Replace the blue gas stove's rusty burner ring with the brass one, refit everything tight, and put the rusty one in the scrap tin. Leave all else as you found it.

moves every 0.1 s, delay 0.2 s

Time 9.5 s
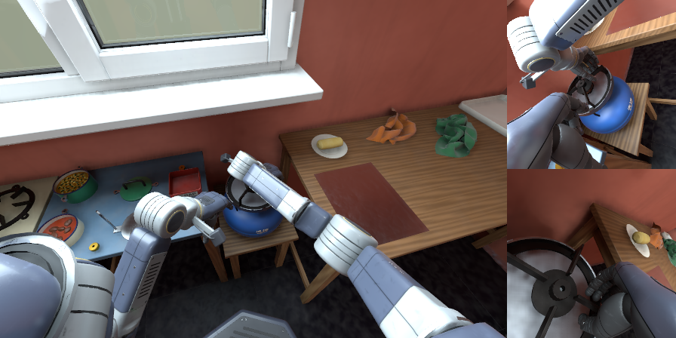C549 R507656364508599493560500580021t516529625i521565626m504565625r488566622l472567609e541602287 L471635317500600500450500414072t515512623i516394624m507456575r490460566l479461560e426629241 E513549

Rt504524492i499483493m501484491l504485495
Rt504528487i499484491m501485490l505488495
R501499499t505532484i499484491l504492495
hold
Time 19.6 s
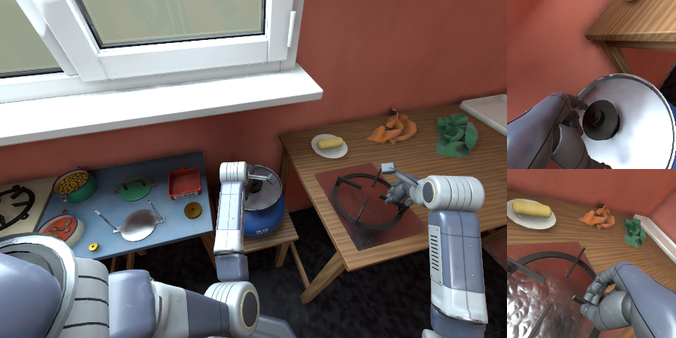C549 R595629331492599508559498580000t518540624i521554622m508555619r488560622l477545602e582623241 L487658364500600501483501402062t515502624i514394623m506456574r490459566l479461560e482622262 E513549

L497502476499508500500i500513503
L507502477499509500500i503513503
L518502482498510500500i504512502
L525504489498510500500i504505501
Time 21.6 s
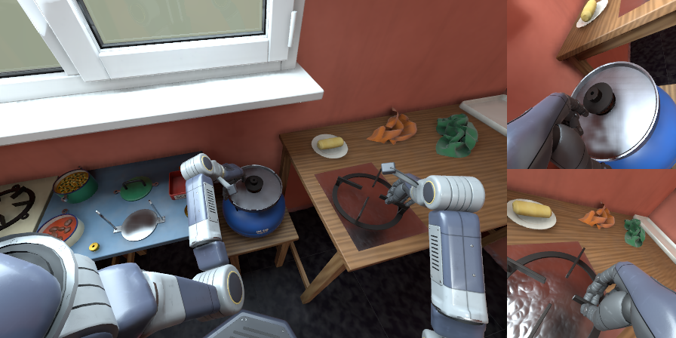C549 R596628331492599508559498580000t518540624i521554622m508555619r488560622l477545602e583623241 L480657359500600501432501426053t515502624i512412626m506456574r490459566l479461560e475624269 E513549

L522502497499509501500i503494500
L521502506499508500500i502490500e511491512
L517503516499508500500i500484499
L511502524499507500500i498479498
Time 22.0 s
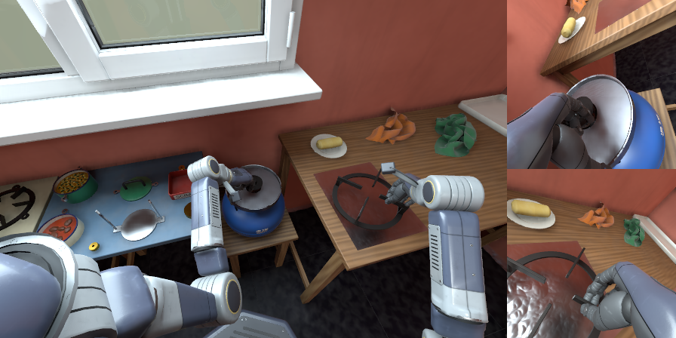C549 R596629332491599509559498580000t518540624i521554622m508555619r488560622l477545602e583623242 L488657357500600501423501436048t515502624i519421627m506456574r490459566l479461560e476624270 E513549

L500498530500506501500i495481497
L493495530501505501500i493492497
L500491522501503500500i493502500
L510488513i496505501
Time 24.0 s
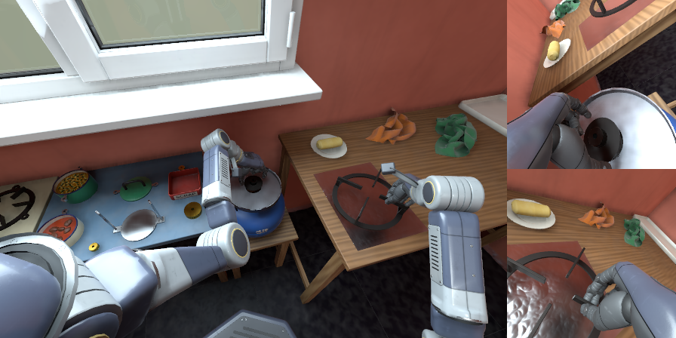C549 R595629331491599508559498580000t518540624i521554622m508555619r488560622l477545602e582623241 L495654371499600500402499478043t515494625i515414625m506456574r490459566l479461560e476608297 E513549

L498499499500538499500t500490500i500512500
L499501498500523500500t500491500i500512500
L499503497500508500500t500491500i501511500
L500502498t500490500i500506500
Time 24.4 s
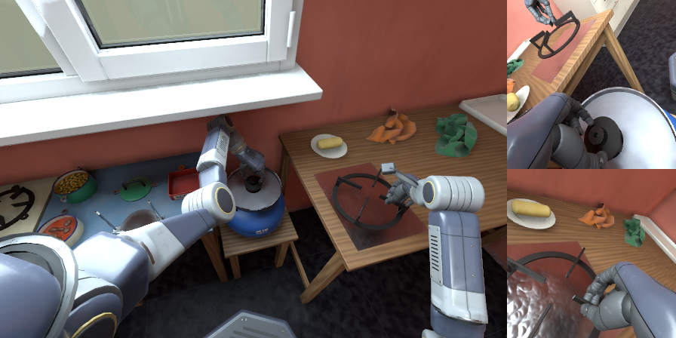C549 R595629331492599508559498580000t518540624i521554622m508555619r488560622l477545602e582623241 L494654371500600500408500540024t515481625i515428625m506456574r490459566l479461560e468596311 E513549

Lt500501499i500503499
Lt500497499i501508498m500500499r500500499l500500499
L499501499500498500500t501491497i503515496m500500497r500500497l500500497
L499500499500486500500t501485496i503519494l501500497
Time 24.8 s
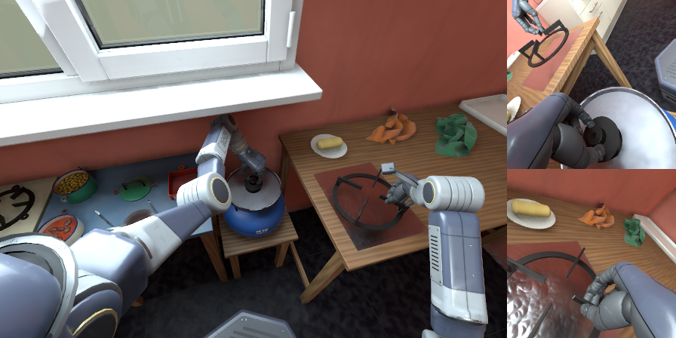C549 R595629331491599508559498580000t518540624i521554622m508555619r488560622l477545602e582623241 L495655371500600500410500543016t515475624i515433626m506456574r490459565l479461560e468595311 E513549

L498500499500471500500m500500497r500500497
L498500498500460500500t501484496i502520494m500500497r500500497l501499498e521532464
L498500498500452500500m500500497l501499498
L498500498500449500500t502484496m500500497r500500497l500500498
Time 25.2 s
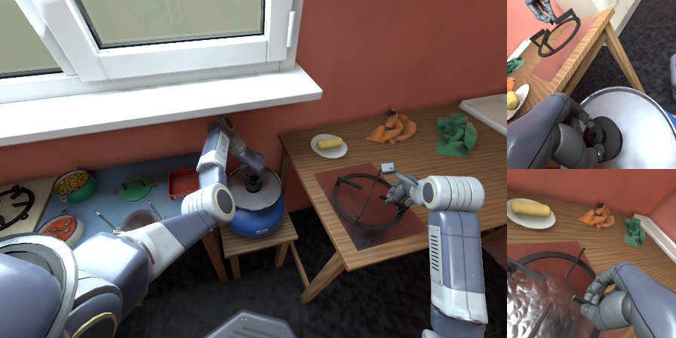C549 R595629331491599508559498580000t518540624i521554622m508555619r488560622l477545602e582623241 L495655371500600500401500515013t515474624i515435625m507456571r490459562l479461557e473605301 E513549

L498500499500449500500m500500497l500500498
L499500499500449501500m500500497r500499497l500500498e516518457
L499500498500448501500
L499500498500449500500m500500497r500499498l500499498
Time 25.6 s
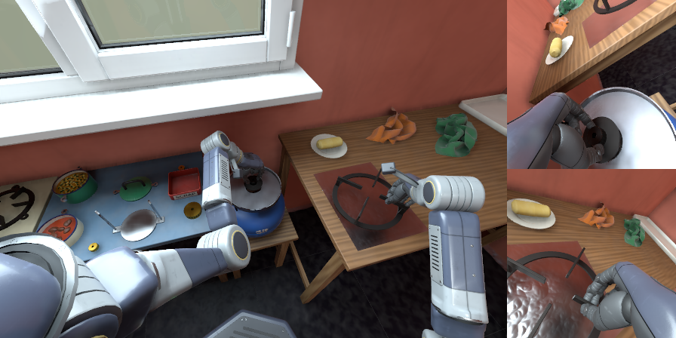C549 R595629331491599508559498580000t518540624i521554622m508555619r488560622l477545602e582623241 L494655371500600500419500442013t515474624i515435625m507456567r490459559l479460554e481616282 E513549

L499500499500451500500e516499473
L500500499500452500500
L500500498500452501500m500499499r500499499l500499499
L501500499500453501500
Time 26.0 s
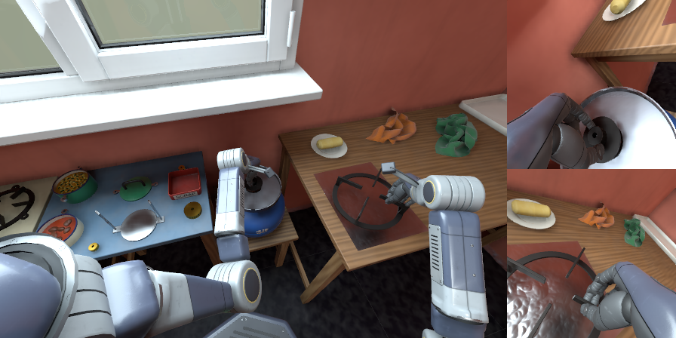C549 R595629331491599508559498580000t518540624i521554622m508555619r488560622l477545602e582623241 L494655371500600499482500402013t515474624i515435625m507456564r490458557l478459552e488617269 E513549

L501501499500452501500
L501501499499451500500
L500501499499450500500
L500501499500452501500
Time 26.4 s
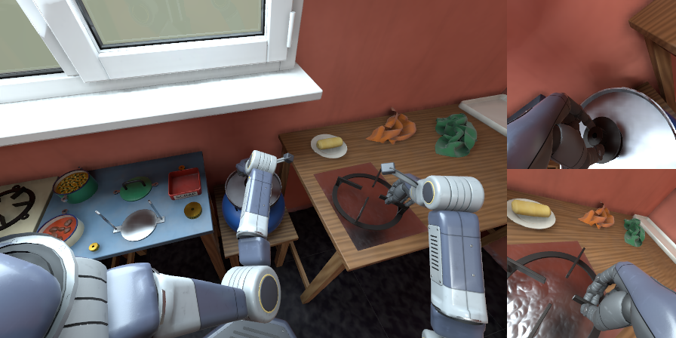C549 R595629331491599508559498580000t518540624i521554622m508555619r488560622l477545602e582623241 L494655371500600500552500415013t515474624i515435625m507455563r490458556l478458551e496609272 E513549

L500500500500457501500
L500499500499469500500
L500496500499485500500t505483495i503518494
L500495499
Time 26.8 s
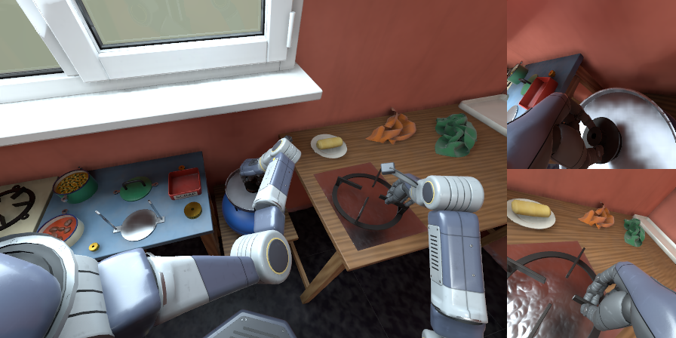C549 R595629331491599508559498580000t518540624i521554622m508555619r488560622l477545602e582623241 L494655371500600500594500466014t513474624i515436625m507455563r490458556l478458551e497598287 E513549

hold
hold
L500498500
hold
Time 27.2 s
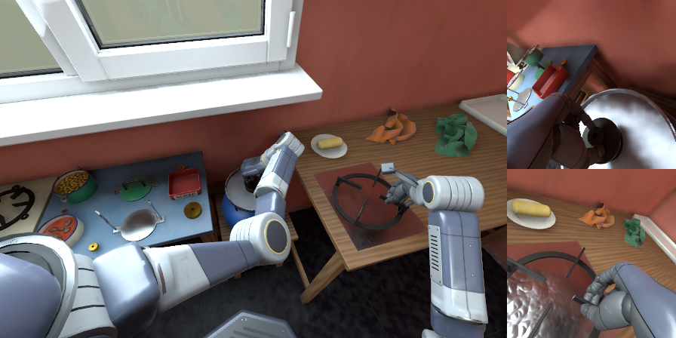C549 R595629331491599508559498580000t518540624i521554622m508555619r488560622l477545602e582623241 L494654371500600500596500474014t516474624i515435625m507455563r490458556l478458551e498597288 E513549

Lt501491498i501510497
Lt500499500i500501500
Lt500501500i500499500
Lt500502500i500498500
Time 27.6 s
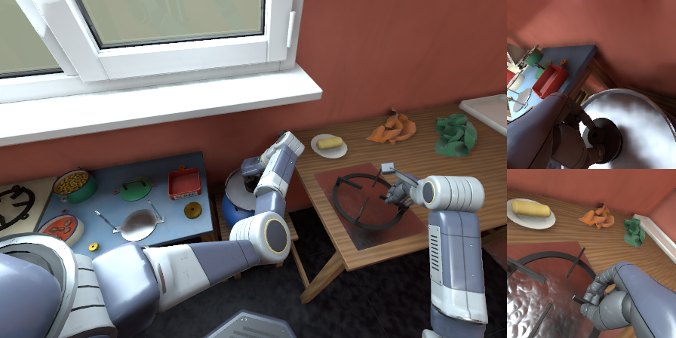C549 R595629331491599508559498580000t518540624i521554622m508555619r488560622l477545602e582623241 L494654371500600500596500474014t515474624i515435626m507455563r490458556l478458551e498597288 E513549

L499499499500508500500t500503500i500497500
L499500499500523500500t500507500i500492500m500501502r500501502l500501501e504515476
L499501498500536499500t500505500m500501506l501502503
L498500498500545499500t500502500m500502507r500502506l501503504
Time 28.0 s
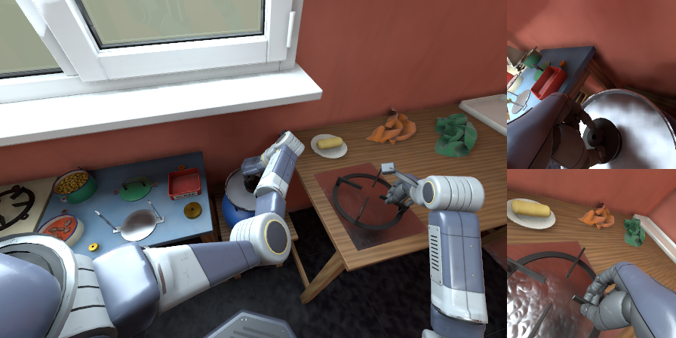C549 R595629331491599508559498580000t518540624i521554622m508555619r488560622l477545602e582623241 L495654371500600500593500464019t515477624i515431626m507455563r490458556l478458551e498600283 E513549

L498499499501549500500i500499499m500501507r500501504l501501505
L498498499501549501500m499500505
L498499499501547501500m499499504r500500502l500501503e487516487
L498499500500547500500r500500502l500500502
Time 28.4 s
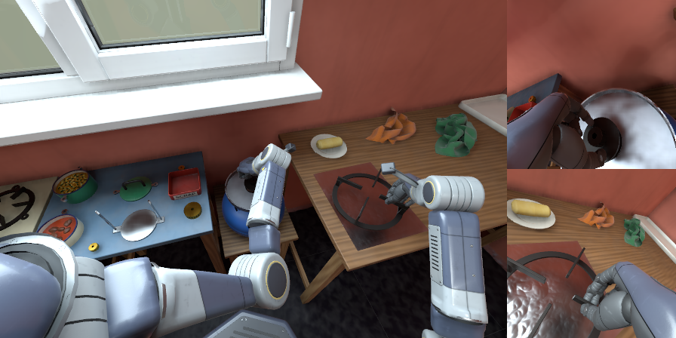C549 R595629331491599508559498580000t518540624i521554622m508555619r488560622l477545602e582623241 L495654371500600500550499413024t515481624i515426625m507457571r490460561l479461556e494611269 E513549

L499499499500547500500l500500502
L499500499500548500500r500500502
L499500499500549499500r500500502
L499500499499550499500e486496533
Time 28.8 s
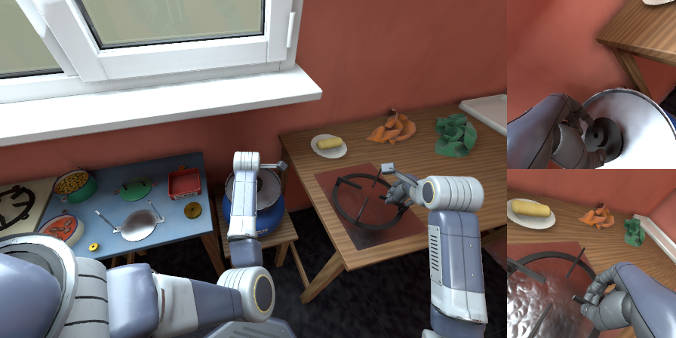C549 R595629331491599508559498580000t518540624i521554622m508555619r488560622l477545602e582623241 L494654371499600500481500402024t515480624i515425625m506456574r490459564l478461559e487617271 E513549

L500500498499552500500r500500501
R499498499 L500499499500552499500
L499500499500552499500
L499499499499552500500e482473548
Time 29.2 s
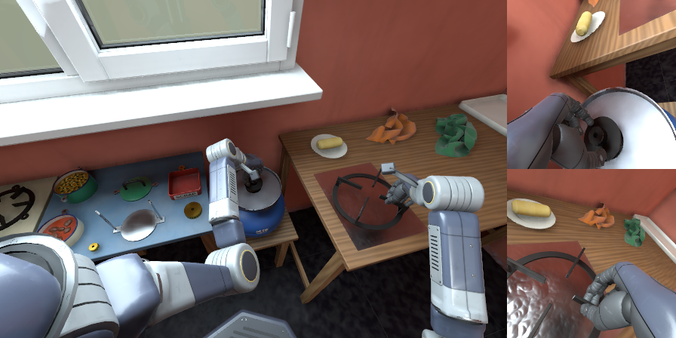C549 R595629331491599508559498580000t518540624i521554622m508555619r488560622l477545602e582623241 L495654371499600500418499443024t515480624i515425625m506456574r490460565l478461559e480613286 E513549

L498499499499551500500
L499498499500546499500
L498499498500538499500
L498499498500522500500
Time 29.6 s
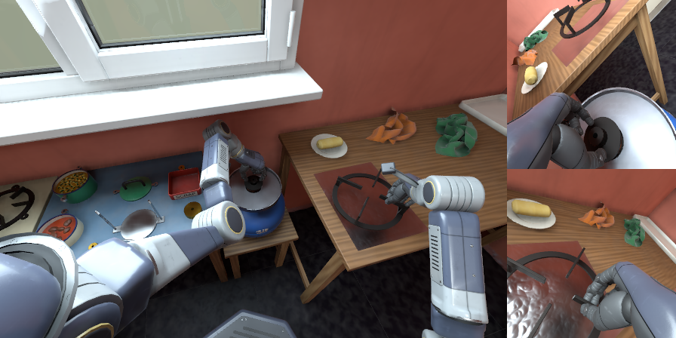C549 R595629331491599508559498580000t518540624i521554622m508555619r488560622l477545602e582623241 L495654371500600500401500517024t515480624i515425625m506456574r490460565l478461559e472601306 E513549

L498499498500507500500
L500499498500501500500
L500499498
hold
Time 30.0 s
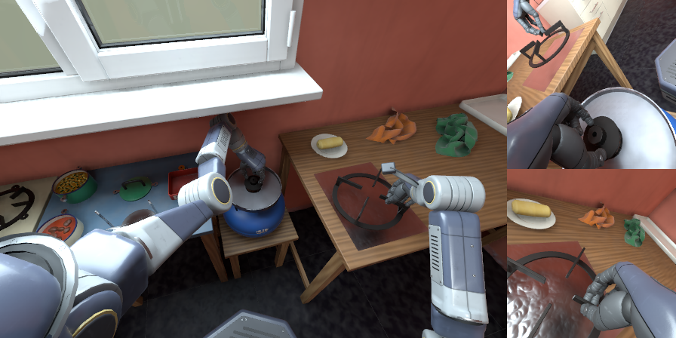C549 R595629331492599508559498580000t518540624i521554622m508555619r488560622l477545602e582623241 L494654371500600500410500543024t515480624i515425625m506456574r490460565l478461559e468595311 E513549

hold
Lt500493500i500506500
L499500498500501500500t500489500i500511500
L499501498t500490500
L499503499500499500500t500499500i500501500
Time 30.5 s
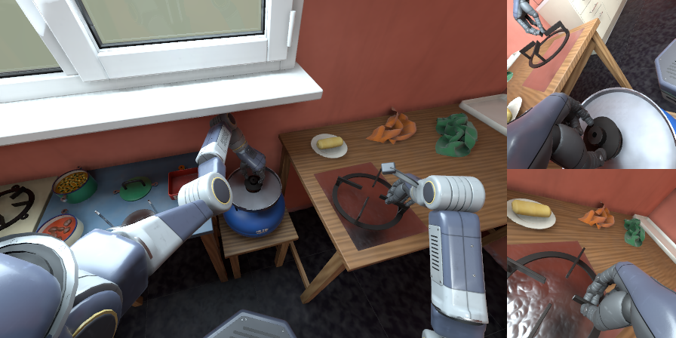C549 R595629331491599508559498580000t518540624i521554622m508555619r488560622l477545602e582623241 L495654371500600500410500543020t515477624i515428625m506456574r490460565l478461559e468595311 E513549

Lt501494498i502506498m500500499r500500499l501500499
L499501499500497500500t501487496i502513496m500500497r500500497l501500497
L499500499500485500500t501484495i502516495
L500500499501470500500t502484495i502517495m500500497r500500497
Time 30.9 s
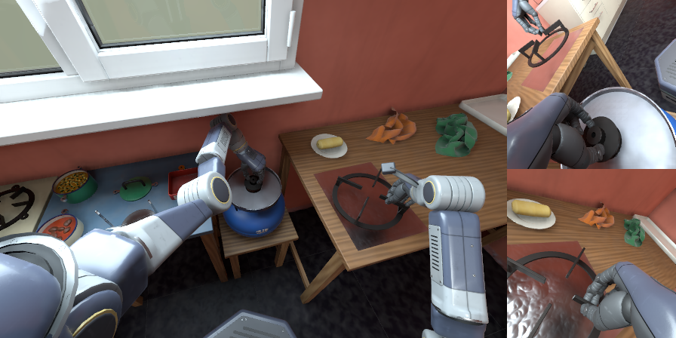C549 R595629331491599508559498580000t518540624i521554622m508555619r488560622l477545602e582623241 L494655371500600500409500542013t515472624i516432625m506456573r490460564l479461558e468595311 E513549

L500499498501459500500m500500497r500500497l500500498e522531463
L499499498500452500500i502516496m500500497l500500498
L499500499500449500500m500500497r500500497l500499498
L499500499500448500500e518522456
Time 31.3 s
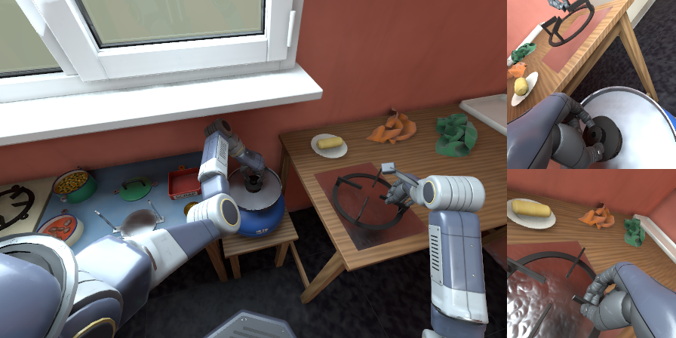C549 R595629331492599508559498580000t518540624i521554622m508555619r488560622l477545602e582623241 L495655371500600500400500495012t516472624i516433625m506456569r491460561l479461555e477609296 E513549

L499500499500448500500t501484496m500500497r500499497l500499498
L499500499500449500500
L499500499500450500500m500500497l500499498e515505466
L499500499500451500500m500499498r499499499l500499498
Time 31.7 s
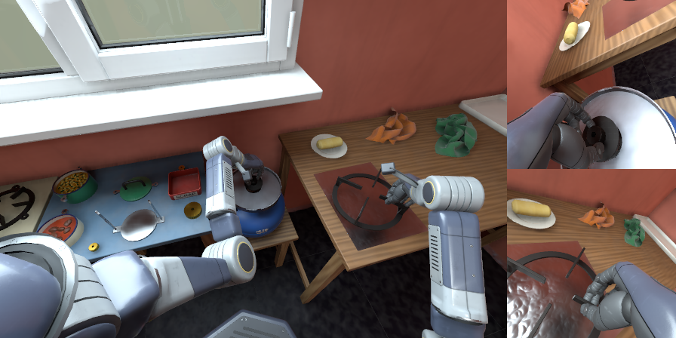C549 R595629331491599508559498580000t518540624i521554622m508555619r488560622l477545602e582623241 L494655371500600500434500425012t516472624i515433625m506456566r491459558l479459553e483617277 E513549

L500500500500452500500
L500500500500453500500
L500500499500453500500t501483495m500499499r500499499
L499500500500453501500
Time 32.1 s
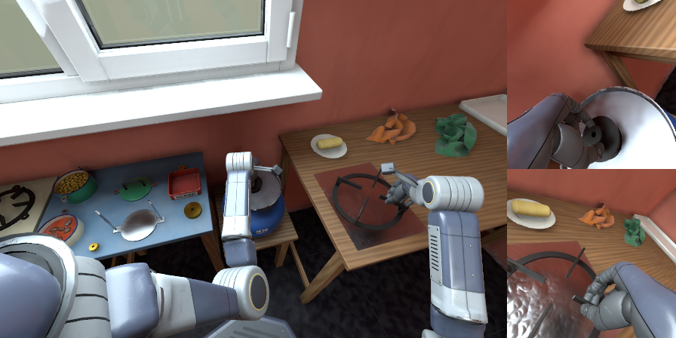C549 R595629331491599508559498580000t518540624i521554622m508555619r488560622l477545602e582623241 L494655371500600500501500400013t516472624i515433625m506455564r490458557l478458551e491615268 E513549

L499501500499452501500
L499501500499450500500
L499500500499451500500
L498500499500457500500
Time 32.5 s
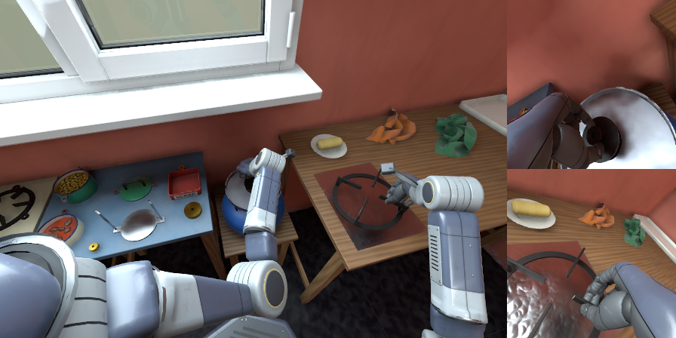C549 R595629331491599508559498580000t518540624i521554622m508555619r488560622l477545602e582623241 L495655371500600500567500426013t515472624i515433625m506455563r490458556l478458551e498606275 E513549

L497498499500469500500
L497496499499484500500
L498495500
hold
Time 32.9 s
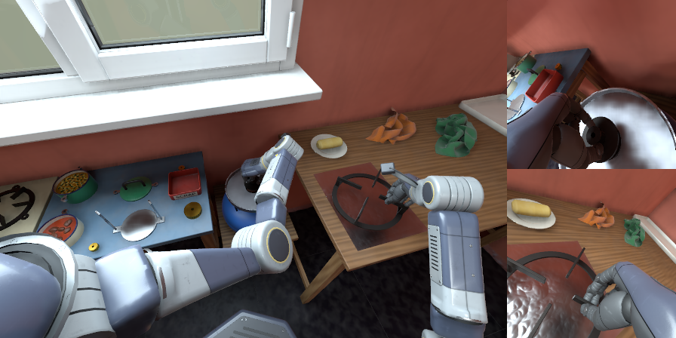C549 R595629331491599508559498580000t518540624i521554622m508555619r488560622l477545602e582623241 L495655371500600501596500473013t515472624i515433625m506455563r490458556l478458551e498597287 E513549

hold
hold
L498495499
L498489499
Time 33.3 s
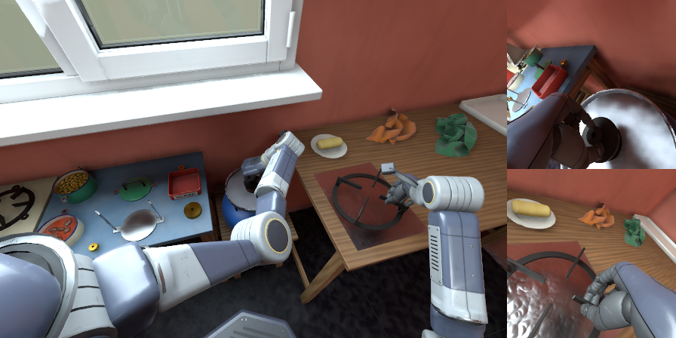C549 R595629331491599508559498580000t518540624i521554622m508555619r488560622l477545602e582623241 L495654371500600500596500473013t515472624i515433625m506455563r490458556l478458551e498596288 E513549

L498480499e507492499
L500473499500501500500
L504471499500504500500
L507474500500508500500
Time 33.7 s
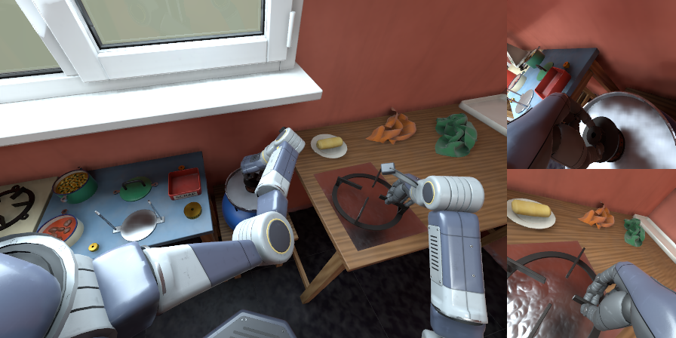C549 R595629331491599508559498580000t518540624i521554622m508555619r488560622l477545602e582623241 L494648371500600500596500473013t515472624i515433625m506455563r490458556l478458551e501594286 E513549

L511485502500513500500
L515495503500517500500
L517500503500518500500
L517500503500518500500
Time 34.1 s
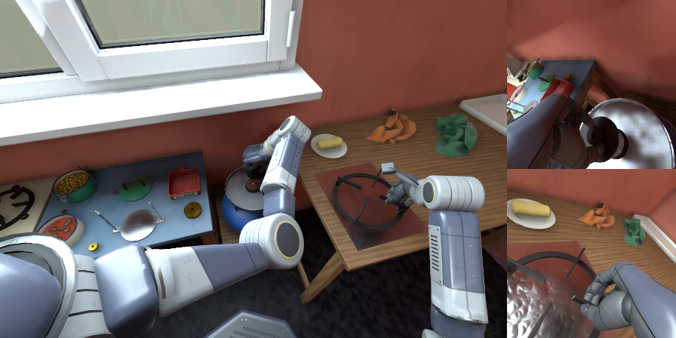C549 R595629331491599508559498580000t518540624i521554622m508555619r488560622l477545602e582623241 L499639372500600500591500459013t515472624i515433625m506455563r490458556l478458551e503593284 E513549

L517500503500518500500
L517499503501518500500
L517499504501518500500e503500494
L517499503500518500500
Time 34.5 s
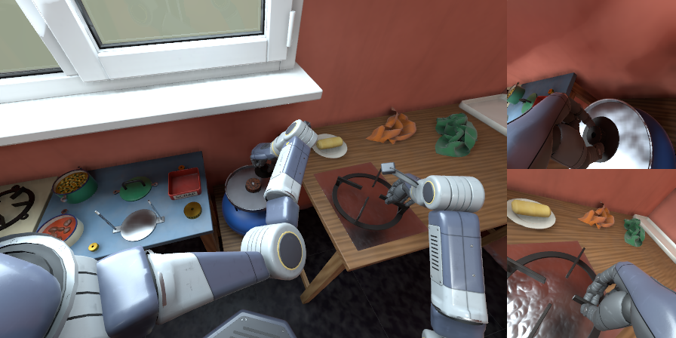C549 R595629331491599508559498580000t518540624i521554622m508555619r488560622l477545602e582623241 L507639374499600499576500435013t515472624i515433625m506455563r490458556l478458551e503595280 E513549

L517499503500518499500
L516499504500518499500
L516499504501518500500
L517500503501518500500
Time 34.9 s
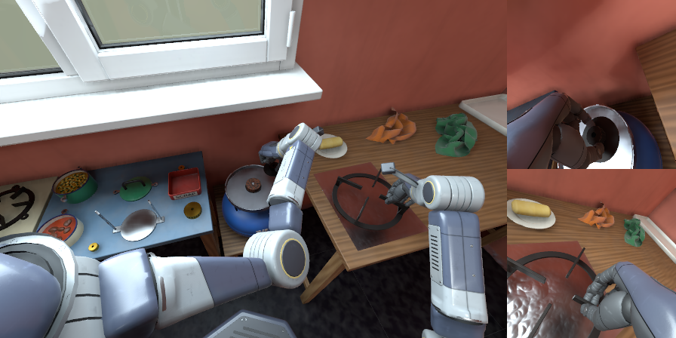C549 R595629331491599508559498580000t518540624i521554622m508555619r488560622l477545602e582623241 L516640376500600499552500415013t515472624i515433625m506455563r490458556l478458551e504595278 E513549

L517500502500518499500
L517499503500518499500
L516499504500517500500
L516499503500517500500
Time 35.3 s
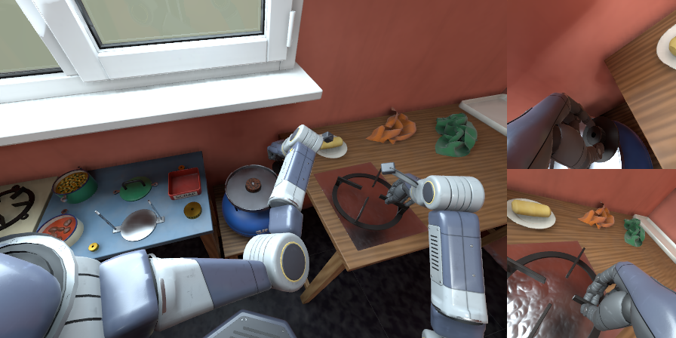C549 R595629331491599508559498580000t518540624i521554622m508555619r488560622l477545602e582623241 L523640378500600500530500405013t515472624i515433625m506455563r490458556l478458551e504596278 E513549

L517499503500518499500e502494504
L517499503500518499500e502492505
L517499504501518499500
L516499504501518500500
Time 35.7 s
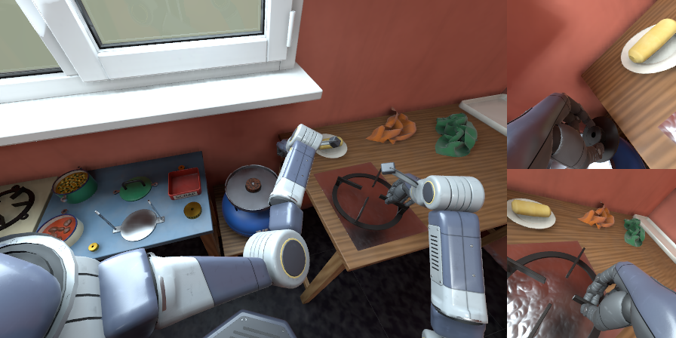C549 R595629331491599508559498580000t518540624i521554622m508555619r488560622l477545602e582623241 L532640380500600499500499400013t515472624i515433625m506455563r490458556l478458551e505593280 E513549

L516499503500518500500
L516498503500518499500
L515499503500518499500
L515501502500517500500
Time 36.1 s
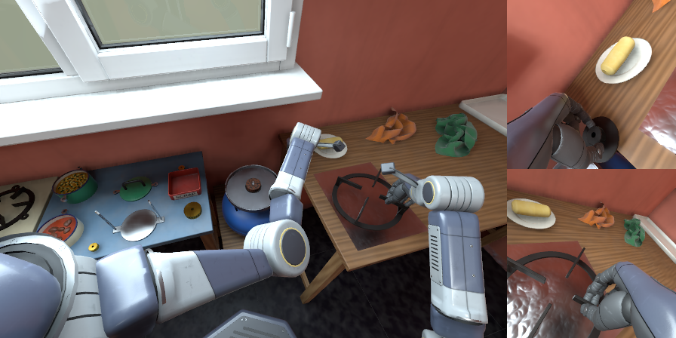C549 R595629331491599508559498580000t518540624i521554622m508555619r488560622l477545602e582623241 L539640381499600500475500403013t515472624i515433625m506455563r490458556l478458551e504591284 E513549

L514505502500515499500
L511509502500512499500
L506512501
L501513500501502500500
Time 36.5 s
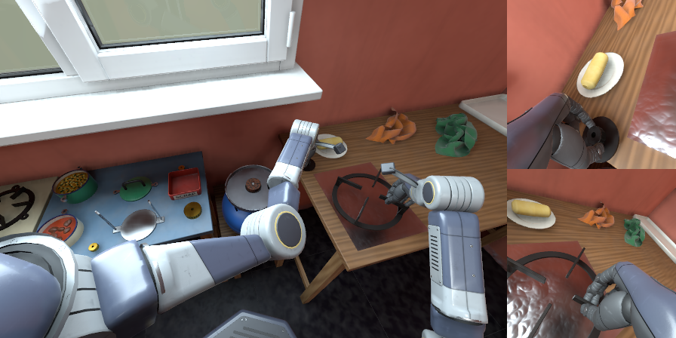C549 R595629331491599508559498580000t518540624i521554622m508555619r488560622l477545602e582623241 L546643383500600499451499413013t515472624i515433625m506455563r490458556l478458551e502588290 E513549

L498509499
hold
hold
L499500498
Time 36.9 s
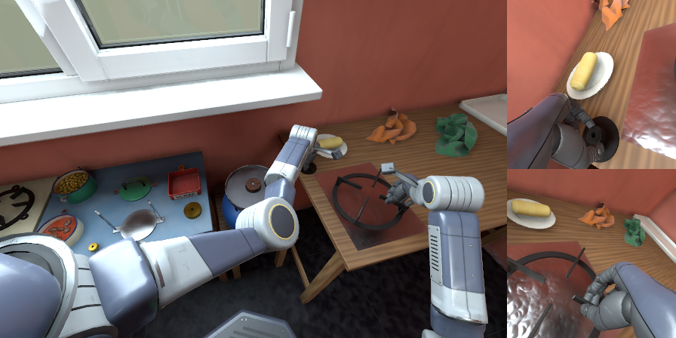C549 R595629331491599508559498580000t518540624i521554622m508555619r488560622l477545602e582623241 L547647384500600500449500414013t515472624i515433625m506455563r490458556l478458551e500589291 E513549

Lt502487497i502512497
Lt501496499i501504499
L498497498t500501500i500499500
L498487498t500502500i500498500
L495477498t500503500i500497500
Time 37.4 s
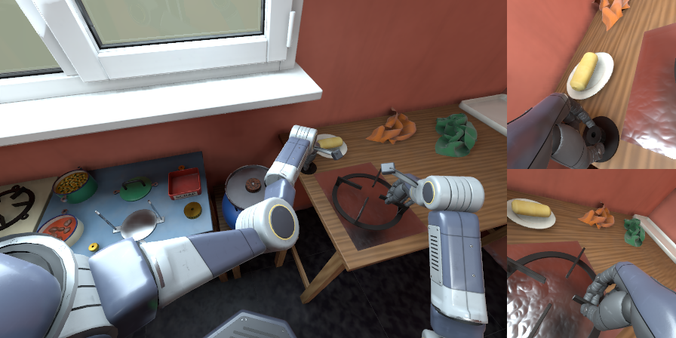C549 R595629331491599508559498580000t518540624i521554622m508555619r488560622l477545602e582623241 L547647383500600500449500414014t516473624i515432625m506455563r490458556l478458551e501589291 E513549

L480482495500499499500t500504500i500496500e508501488
L463494491500498500500t499513500i499488500m500501505r500500503l500501504
L455503489500498500500t499520500i499482500m500502507r500501504l500501503
L453507489500498500500i500485500m500502507r500500505l501502506
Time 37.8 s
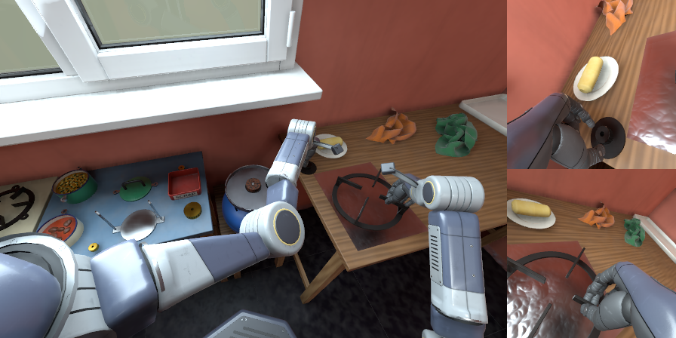C549 R595629331491599508559498580000t518540624i521554622m508555619r488560622l477545602e582623241 L539641381500600500451500413023t516478624i515426625m506455564r490458557l478459551e503591285 E513549

L452509488499498500500m500500506r500500504l500500503
L452509488499498500500m500500505r500500504l500500503e495515489
L452508489500498500500r500500502l500500502e494513491
L453508489500497501500r500500502
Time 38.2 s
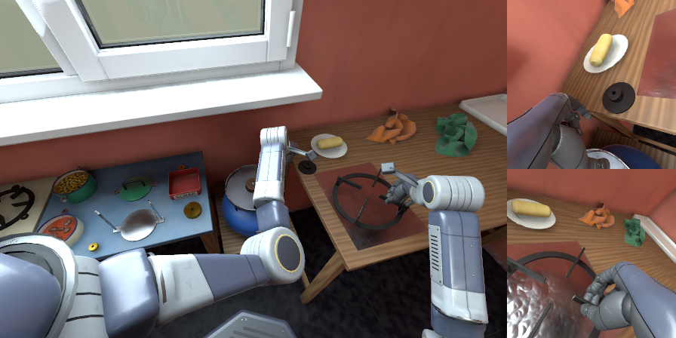C549 R595629331491599508559498580000t518540624i521554622m508555619r488560622l477545602e582623241 L521644377500600500453500412046t515495624i515411625m506456571r490458562l478460556e502599278 E513549

L454510489
L457513489499498500500r500501501l500500501
L469521492r500501501
L484529496500499500500e491510497
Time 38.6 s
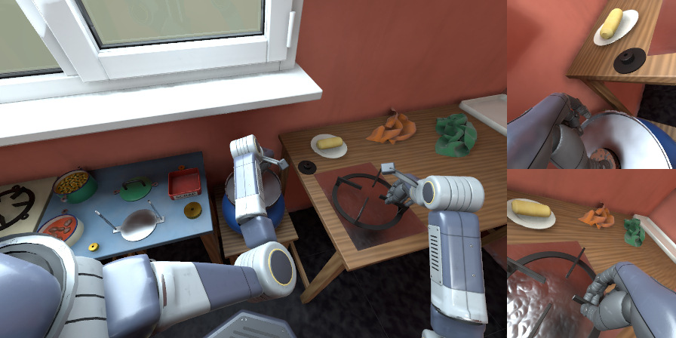C549 R595629331491599508559498580000t518540624i521554622m508555619r488560622l477545602e582623241 L501648373500600500456500410047t515496624i515411625m506457574r490458564l478460558e497607274 E513549

L494528498r500501501e494507498
L498521499l501501501
L499511499
hold
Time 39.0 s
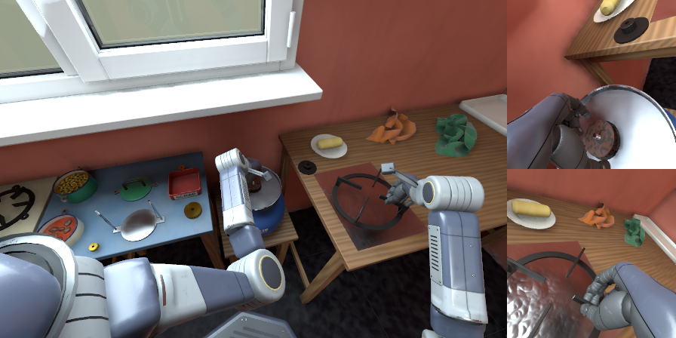C549 R595629331491599508559498580000t518540624i521554622m508555619r488560622l477545602e582623241 L494660371500600500457500410047t515496624i515411625m506457574r490459565l478460559e494610273 E513549

hold
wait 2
L499499500
L499498500
hold
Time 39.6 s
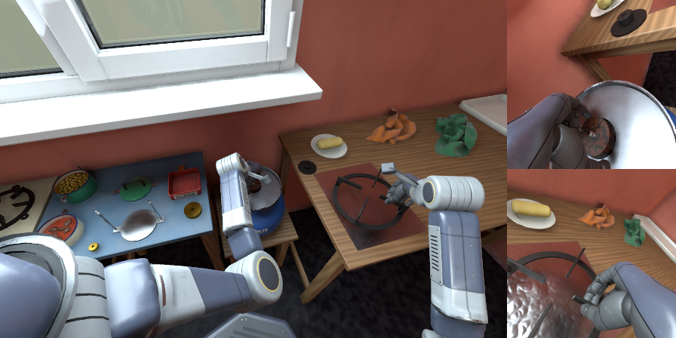C549 R595629331491599508559498580000t518540624i521554622m508555619r488560622l477545602e582623241 L494661371500600500457500410047t515496624i515411625m506457574r490460566l479461560e494611273 E513549

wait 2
Lt500494500i500506500
L500497499
L500487499t500494500i500506500
L498475499t500495500i500505500
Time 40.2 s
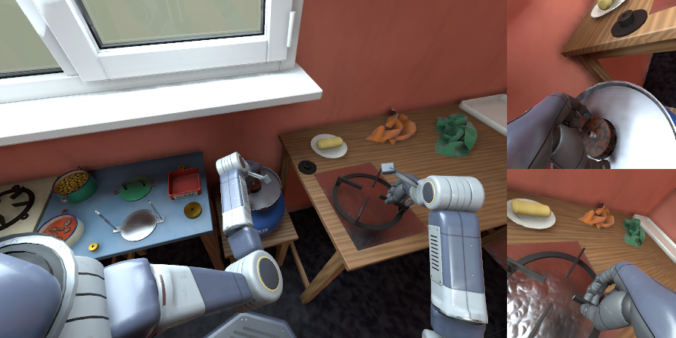C549 R595629331491599508559498580000t518540624i521554622m508555619r488560622l477545602e582623241 L494661371500600500457500410043t515493624i515414625m506457574r490460566l479461560e494610273 E513549

L489468498t500496500i500506500
L478467497500501500500t500496500e504492510
L465475496500502500500t500496500i500505500e499494514
L455484495500502500500i500505500e492499516
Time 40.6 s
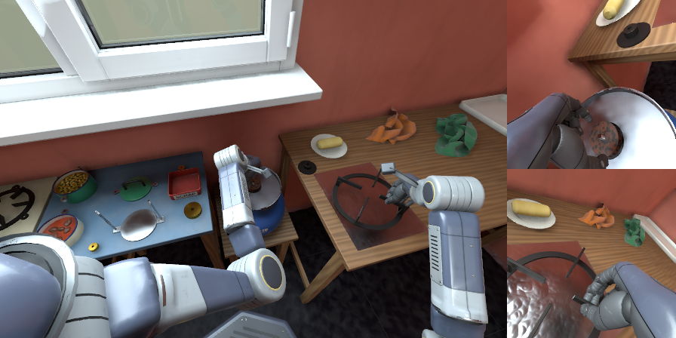C549 R595629331491599508559498580000t518540624i521554622m508555619r488560622l477545602e582623241 L491650371500600500457500410033t515487624i515421625m506457574r490460566l479461560e496608275 E513549

L449488494500502500500t500496500e487501519
L449489494500502500500t500496500i500504500e485501521
L450492494500502500500t500496500i500504500e483501522
L449495494501503500500t500496500i500504500e481501522
